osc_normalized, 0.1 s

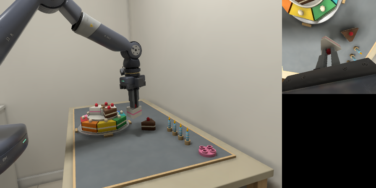R 567 229 151, 1 0 -100, 75 66 0, 14. Base. Camera 484 -577 348, 14 97 -19, 99 -15 -5

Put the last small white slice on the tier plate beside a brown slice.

[-0.148, 0.083, 0.071, 0.006, 0.005, -0.278, 0.82, 0.000, 0.000, 0.000]
